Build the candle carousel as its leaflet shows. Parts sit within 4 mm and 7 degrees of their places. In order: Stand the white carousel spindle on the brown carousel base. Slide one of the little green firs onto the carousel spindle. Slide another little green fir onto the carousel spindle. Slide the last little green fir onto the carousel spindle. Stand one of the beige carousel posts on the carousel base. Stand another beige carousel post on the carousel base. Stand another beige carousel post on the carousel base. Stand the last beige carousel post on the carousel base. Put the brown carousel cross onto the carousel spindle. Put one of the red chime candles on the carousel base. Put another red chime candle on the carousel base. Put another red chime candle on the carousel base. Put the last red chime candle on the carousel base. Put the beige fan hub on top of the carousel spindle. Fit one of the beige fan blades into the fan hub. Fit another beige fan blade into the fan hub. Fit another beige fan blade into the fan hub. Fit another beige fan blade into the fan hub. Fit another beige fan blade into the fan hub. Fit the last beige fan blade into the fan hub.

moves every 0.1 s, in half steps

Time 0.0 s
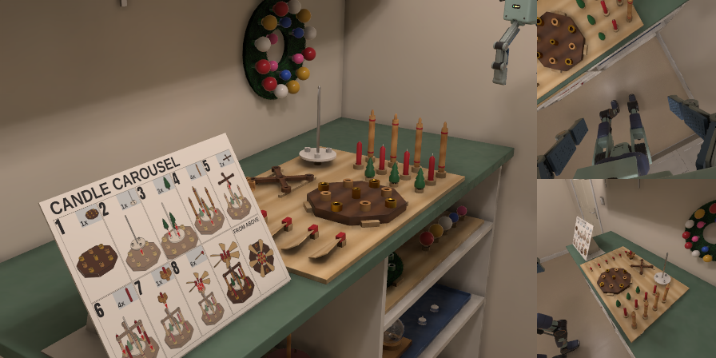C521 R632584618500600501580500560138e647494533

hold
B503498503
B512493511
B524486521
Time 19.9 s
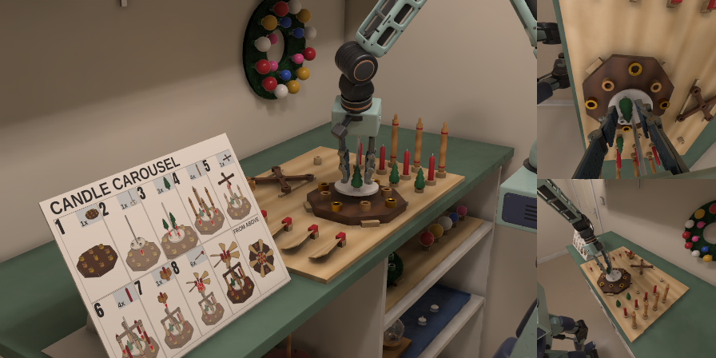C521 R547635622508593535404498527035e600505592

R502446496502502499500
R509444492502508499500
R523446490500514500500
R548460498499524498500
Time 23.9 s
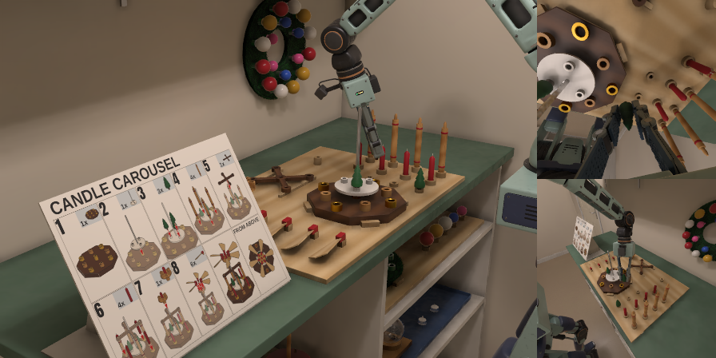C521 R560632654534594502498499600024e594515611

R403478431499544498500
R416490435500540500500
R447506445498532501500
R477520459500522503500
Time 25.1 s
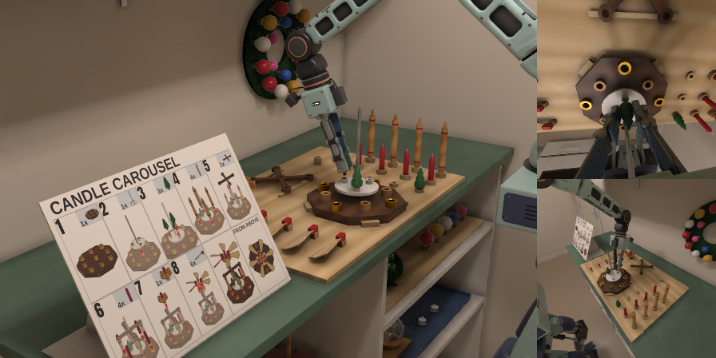C521 R541636637533594489534499594024e583523609

R501506502
R501506502
R500506500
hold
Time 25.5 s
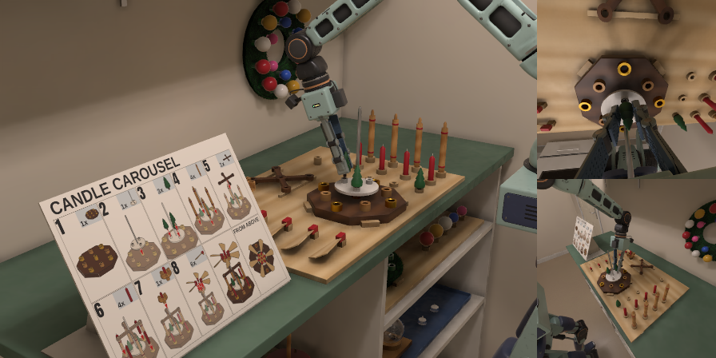C521 R541637637533594489534499594024e583523609

hold
hold
R498500501
hold
R498500501
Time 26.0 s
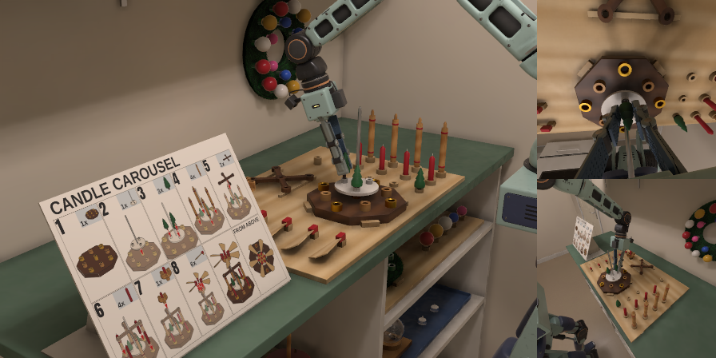C521 R541637637533594489534499594024e583524609

hold
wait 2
R500502500
R502504499
R502504499
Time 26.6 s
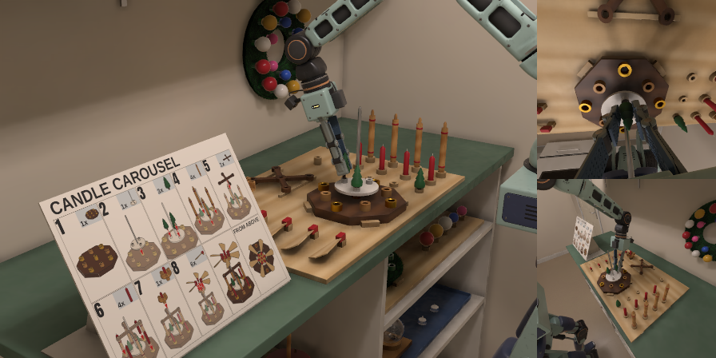C521 R541638637533594489534499594024e583524609

R500506500
R498508501
R498510501
R500510500
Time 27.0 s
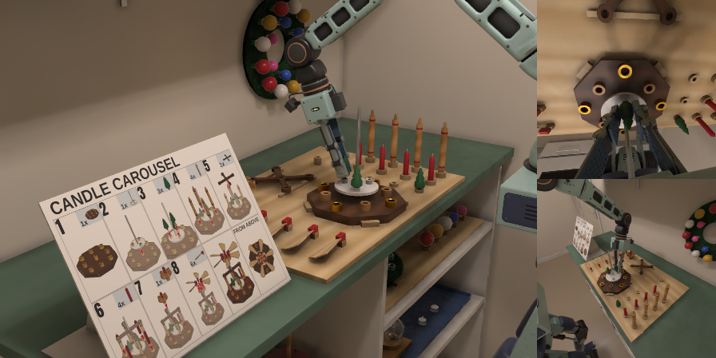C521 R541639637533594489534499594024e582525609

R500506500501500502500
hold
hold
hold
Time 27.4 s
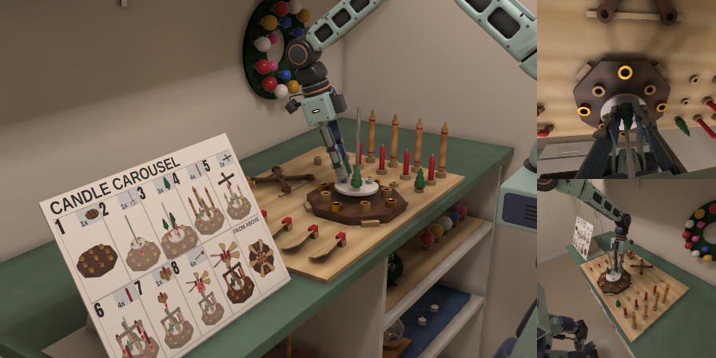C521 R541640637532594490534499594024e582524609

R500500500500500500511
hold
hold
hold
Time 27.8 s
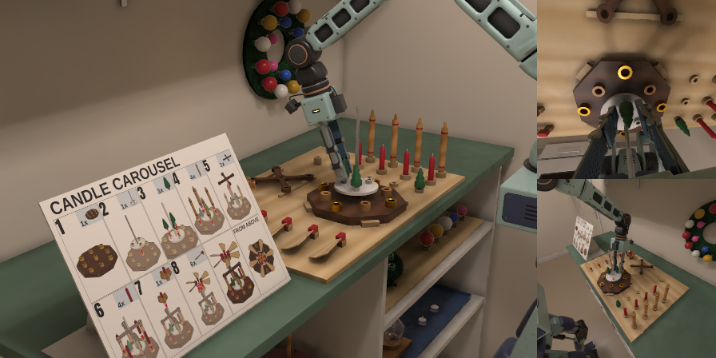C521 R541640637532594490534499594035e582524609

R500496500
R500480500
R498460501500500500505
R497446503
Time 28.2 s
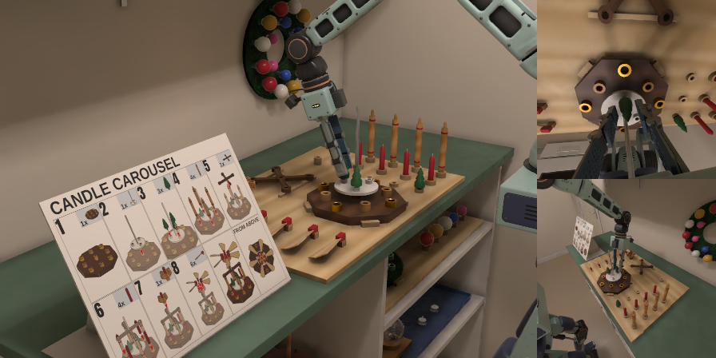C521 R541636637532594490534499594038e583523608

R497442505500502500500
R502446511499510498500
R511454522499520498500
R534476536499538498500
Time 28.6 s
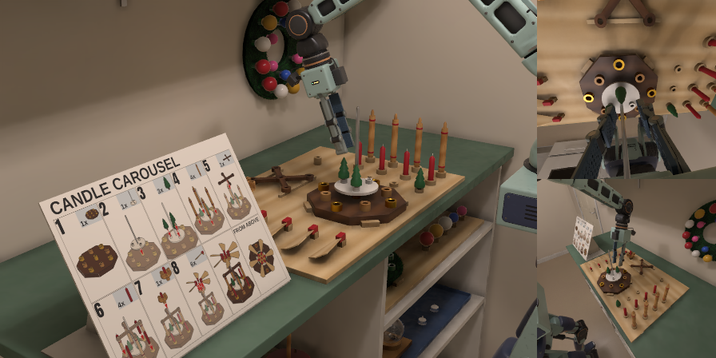C521 R542624640531594487541499591040e587519608

R562500544498554501500
R589520544498568501500
R609532537497576500500
R616538529497578500500
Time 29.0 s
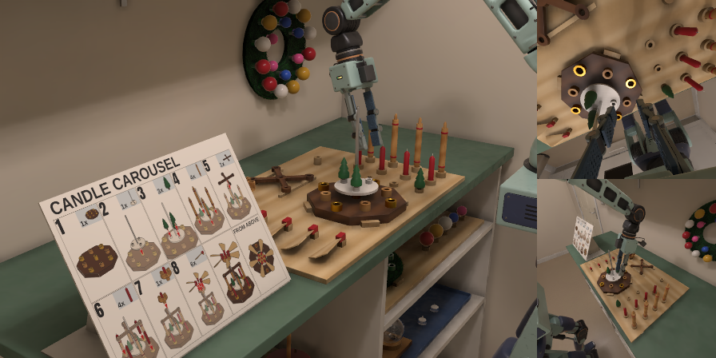C521 R560627649521594473579500561040e597515614

R616540526500574500500
R610544523500564500500
R595544521500550500500
R573538516499534498500
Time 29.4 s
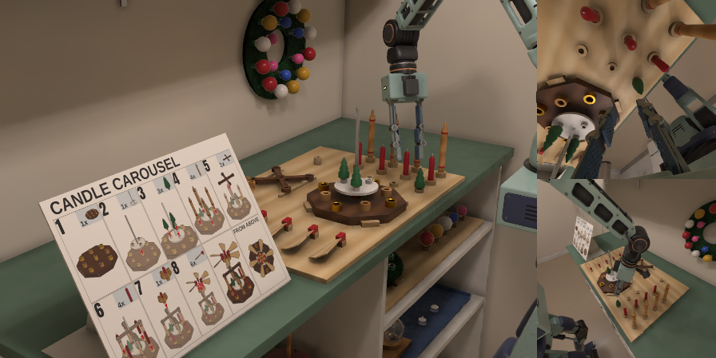C521 R584637654504594465599501516040e608512619

R543524510499518498500
R520512504
R506504500502500499500
hold
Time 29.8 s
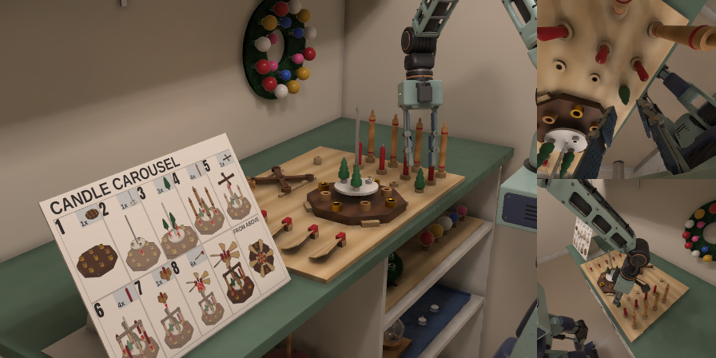C521 R590640656502594465600501507040e610512622

hold
R500516500
R500536500
R500546500
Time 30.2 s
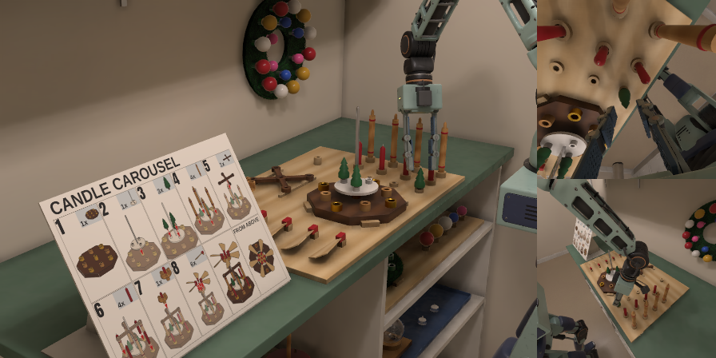C521 R590644655502594465600501508040e608514623

R498546501
R498540501
R500530500500500500460
R500516500
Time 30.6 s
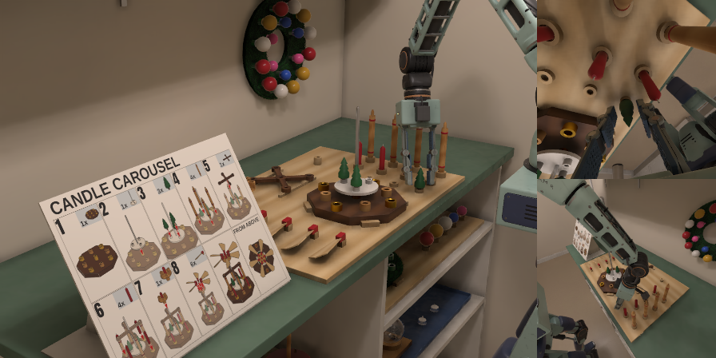C521 R590653656502593464600501508040e606519628

R500504500
hold
hold
hold
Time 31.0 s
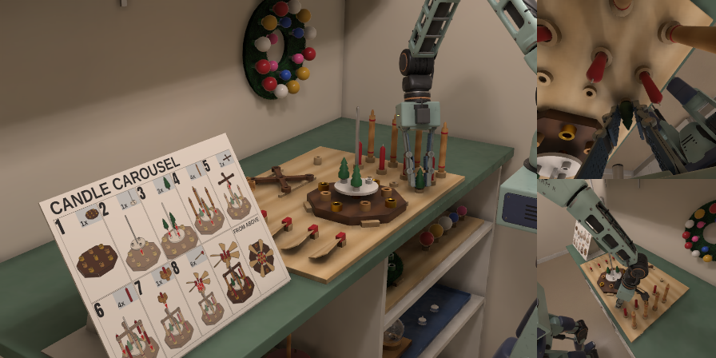C521 R590653656502594465600501508024e606519628

R500496500
R500480500
R500460500500502500500
R495444497500506500500
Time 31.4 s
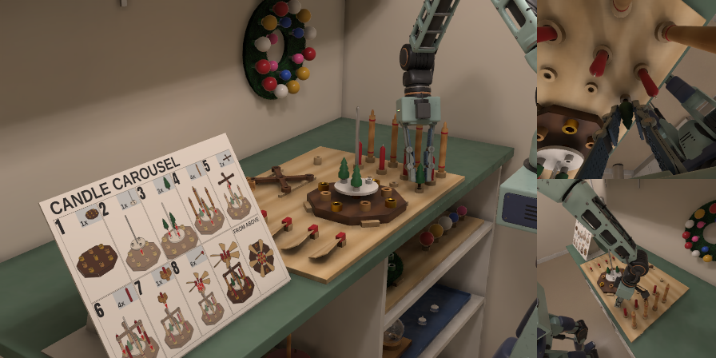C521 R590649656502594465600501507024e607517626

R485436492500514500500
R463436479500530500500
R441440463499544498500
R421448452499558498500
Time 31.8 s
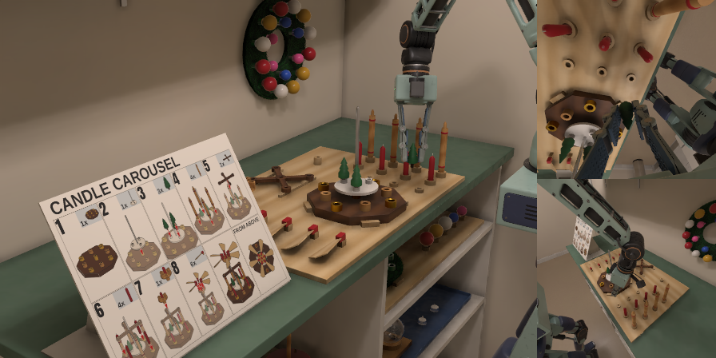C521 R583635651495594466599500486024e610509616

R407458446499570498500
R410476446500572500500
R416490449500566500500
R436508460498550501500
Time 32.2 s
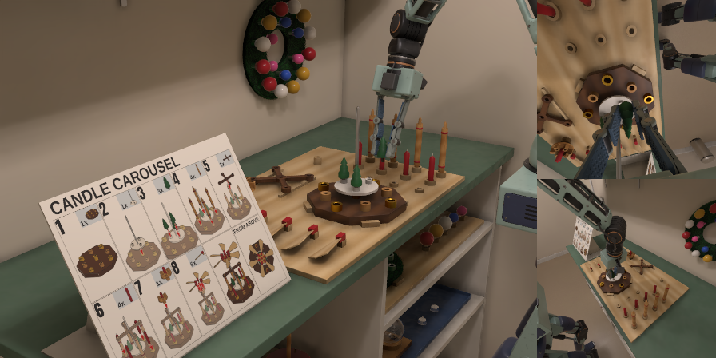C521 R563629639479594473579500438024e611503604

R459524475498532501500
R481532490500518500500
R495532497500508500500
R500520500
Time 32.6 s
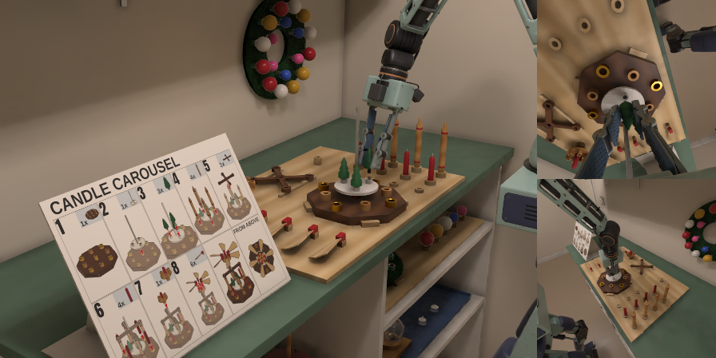C521 R557635636474594476567500426024e608504604

hold
R500500500
hold
hold
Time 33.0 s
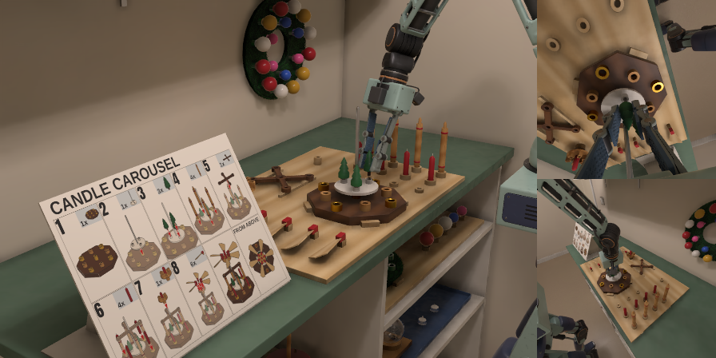C521 R557636636474594476567500426024e608504604

hold
R500502500
R500506500500500503500
R500508500
R500506500
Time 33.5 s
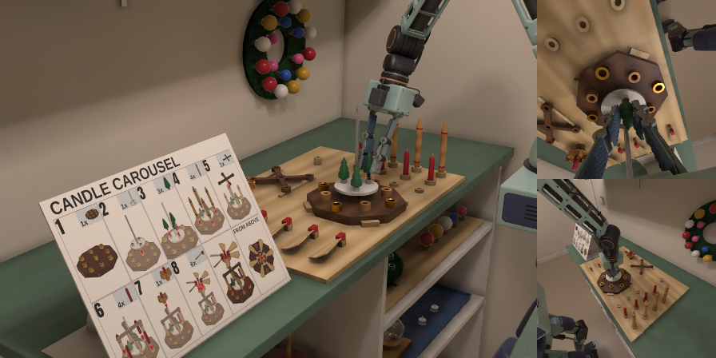C521 R557637636473593476567501426024e608505605

hold
R500500500
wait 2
R501500502
hold
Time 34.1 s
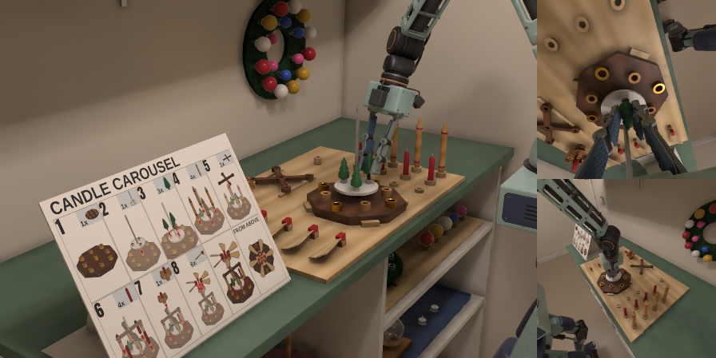C521 R557637636473593476567501426024e608505605

hold
hold
R502502499
R502504499501502502500
R500506500
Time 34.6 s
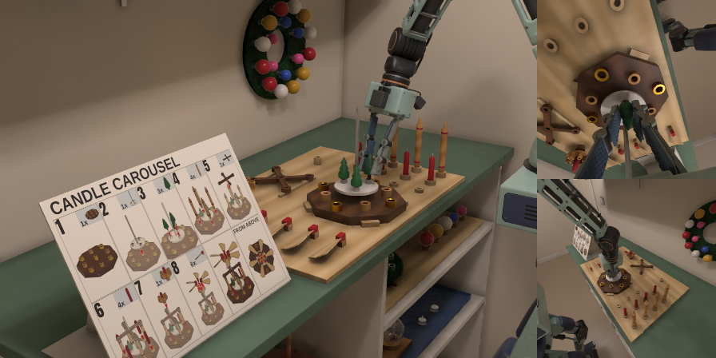C521 R557638636472593477567502426024e608505605

R498506501500500500500
R500510500
R500510500
R502508499501500502500
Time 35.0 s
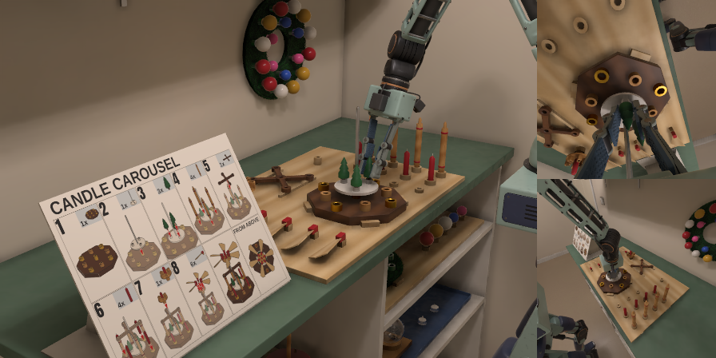C521 R557640636472593477567501426024e607506606

R504506499501500504500
hold
hold
hold
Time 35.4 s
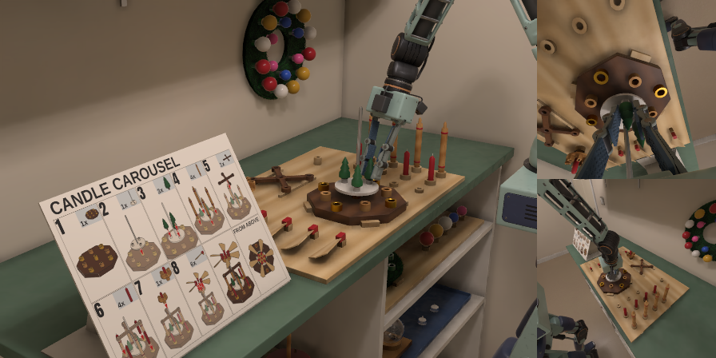C521 R558640636471593477567503426024e608505607

R500500500502500499511
R500500500
R499500498500500500500
hold
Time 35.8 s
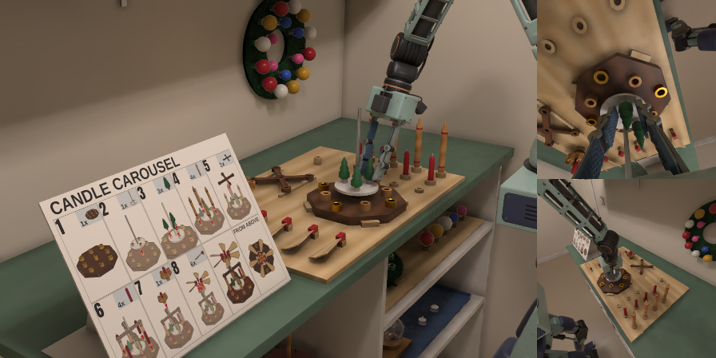C521 R557640636471593478567503426035e608505607

R500498500
R501480502
R503460503
R504446502
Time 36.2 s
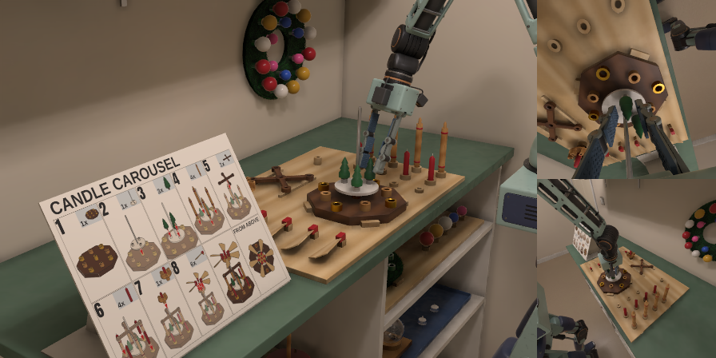C521 R558634636471593478567503426035e610504604

R507444502
R512446508502498499500
R524450519503496495500
R544468536508494491500
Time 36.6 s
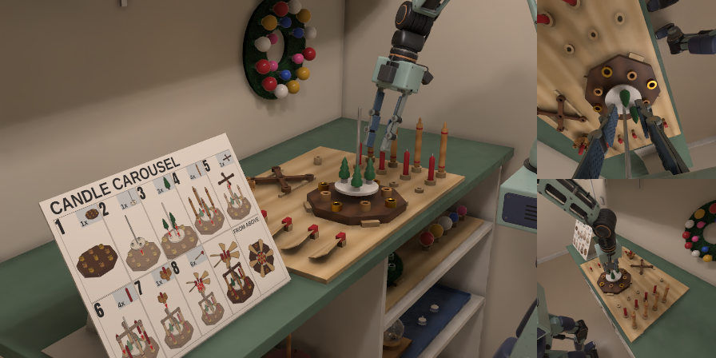C521 R562623639474594480568503427035e616499598

R566486554511490488500
R582506566512488484500
R593518578515486481500
R595524579518486481500
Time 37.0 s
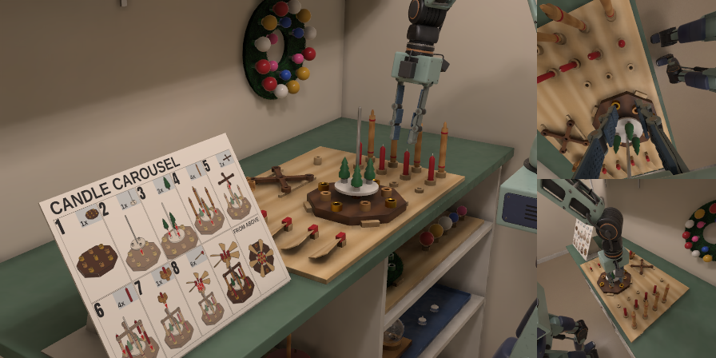C521 R581624654487598488575502434035e618499600

R594526577520486483500
R594526577518488484500
R586524571515490487500
R562518552511494491500
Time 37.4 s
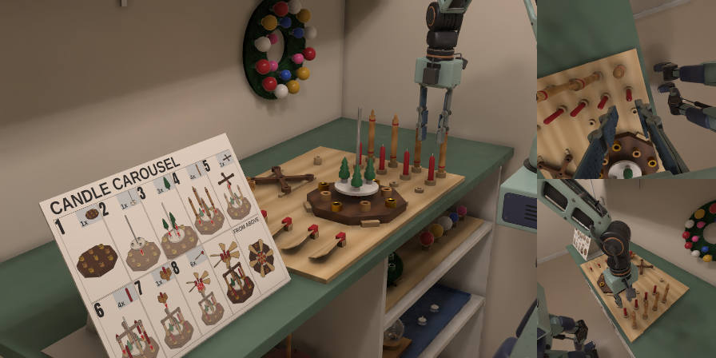C521 R600629670497600499581501441035e617501606

R539512532506496495500
R519506515503498497500
hold
hold
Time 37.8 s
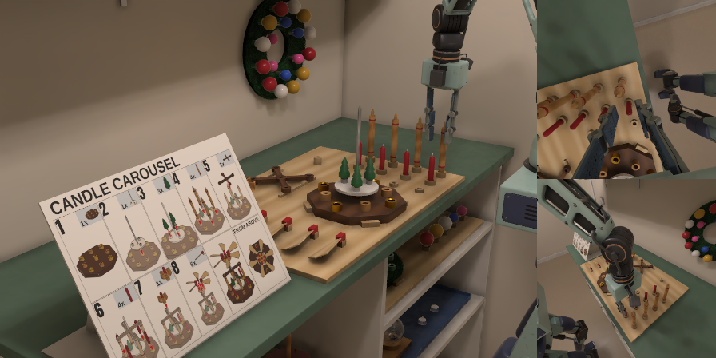C521 R604630673499600500581501442035e617502608

hold
hold
R510500518
R523502536
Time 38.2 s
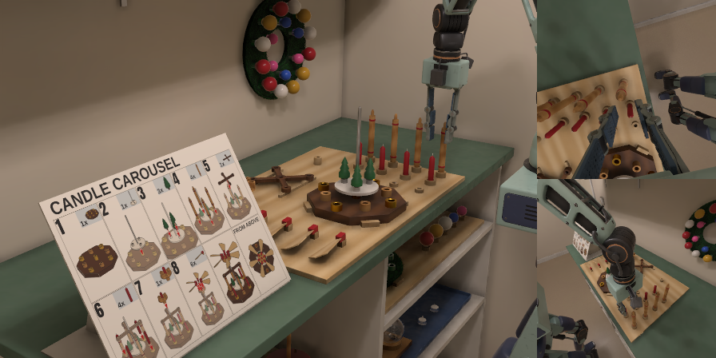C521 R605630674499600501581501442035e617503609

R527504537
R522504531500500500465
R512502516
hold
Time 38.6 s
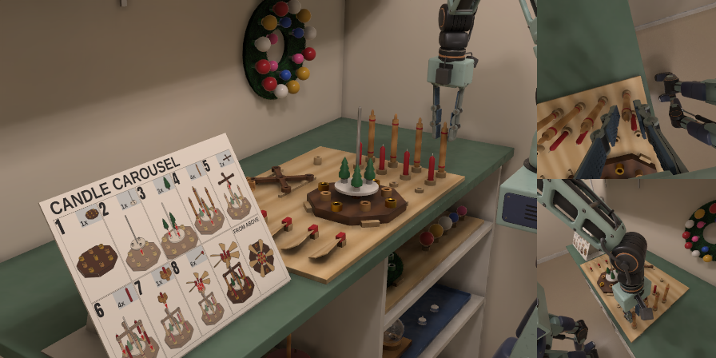C521 R610631681499600500581501442029e617505614

R500500500
hold
hold
R500496500
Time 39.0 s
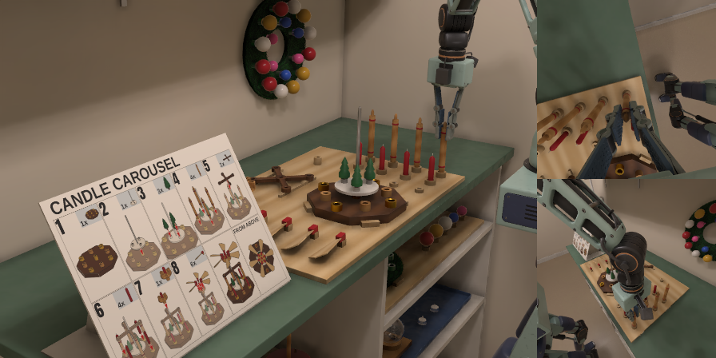C521 R610631681499600501581501442014e617505614

R500478500
R499458498
R495446497
R483446493
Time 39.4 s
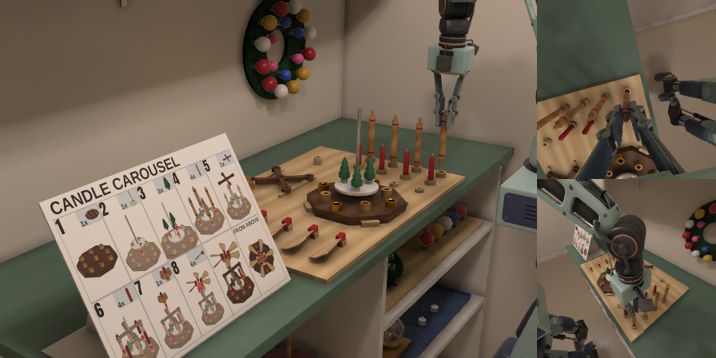C521 R609622680499600501581501442014e619502609

R457456482
R429470464
R415478442
R412484420
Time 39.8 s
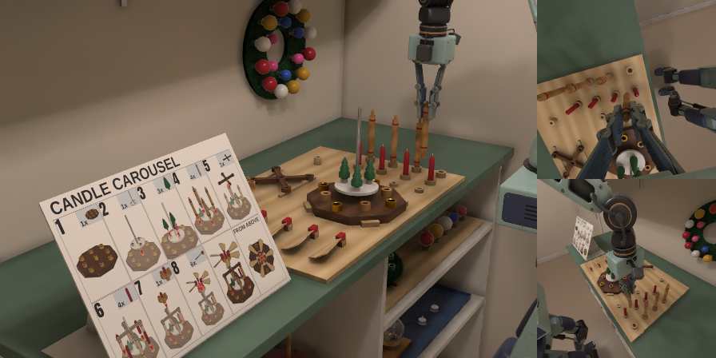C521 R593615670499600501581501442014e619499601

R420488405
R426492400
R429494397
R433494396
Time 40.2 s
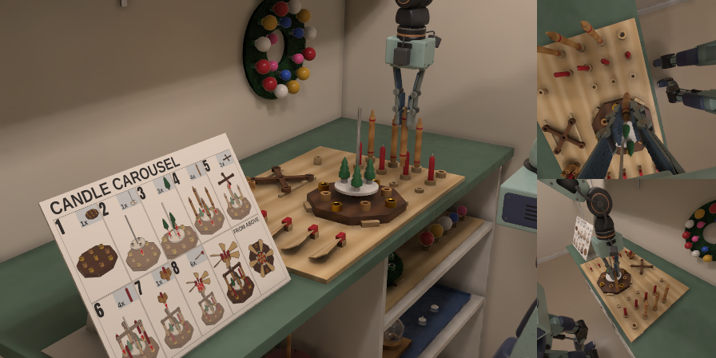C521 R576613648499600501581501442014e622496590

R432496395
R430498396
R429500397
R430502402
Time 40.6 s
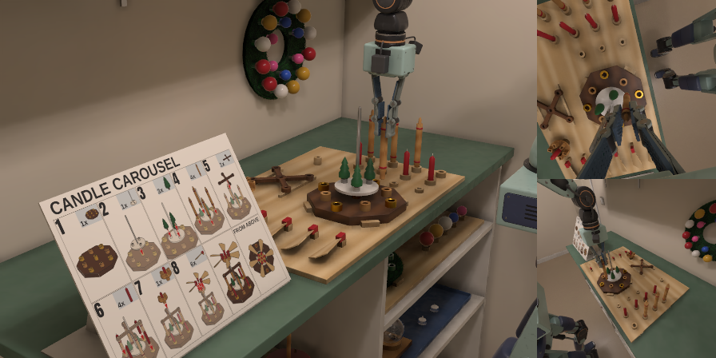C521 R561613625499600501581501442014e623495584

R440508419
R453518440
R472528468
R489530488
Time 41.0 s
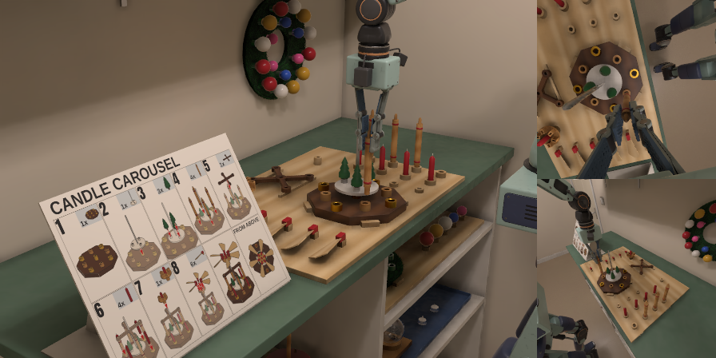C521 R552618614499600501581501442014e617496583

R499518498
hold
hold
R500500500
R500502500
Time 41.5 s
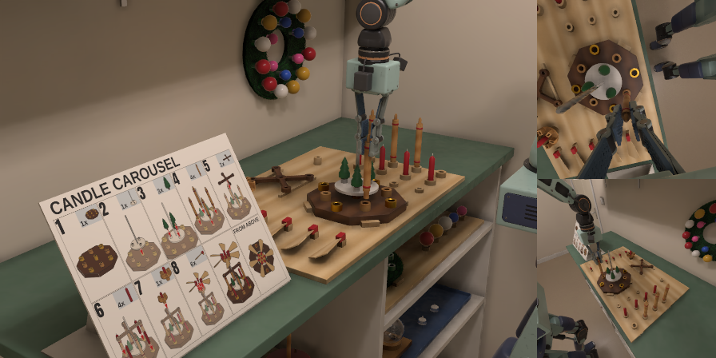C521 R552619614499600500581501442014e616497583

R500506500
R500512500501500502500
R500516500
R499518498
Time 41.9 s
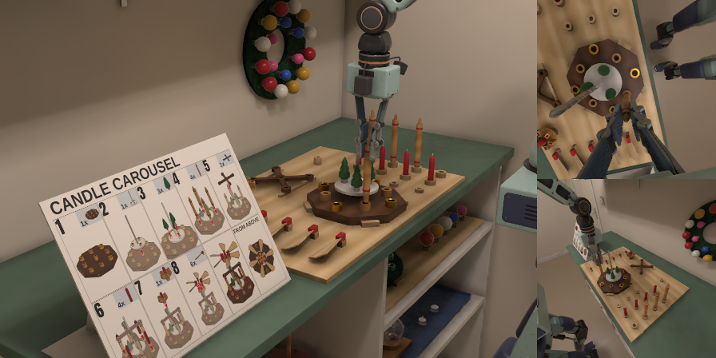C521 R552621614498600501581502442014e615497583

R499520498
R500522500
R501514502
hold
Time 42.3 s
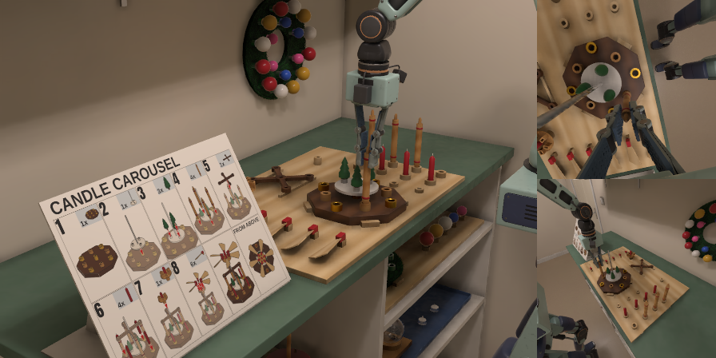C521 R552626614498600501581502442014e612498584

hold
hold
R500500500500500500515
hold
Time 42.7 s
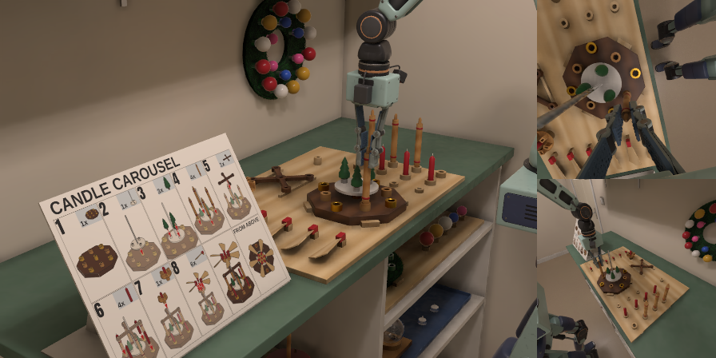C521 R552626614498600501581502442018e613498584

hold
hold
hold
hold
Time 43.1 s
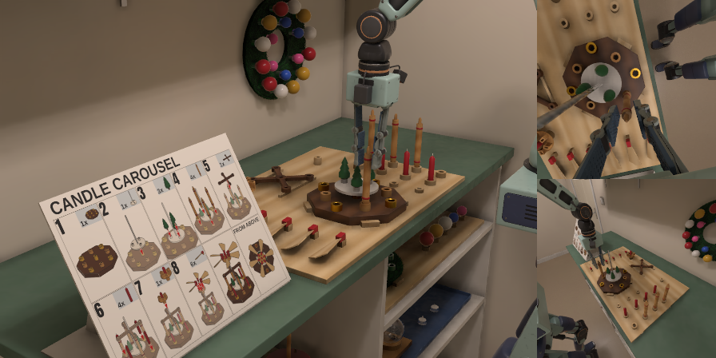C521 R552626614498600501581502442029e613498584

R500488500
R500468500
R500452500498500501506
R500446500
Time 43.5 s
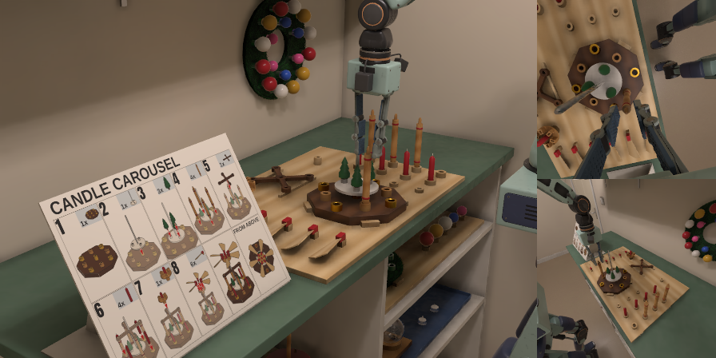C521 R552618614497600500581503442032e617496583

R505450503
R516458510
R534474526
R552496547
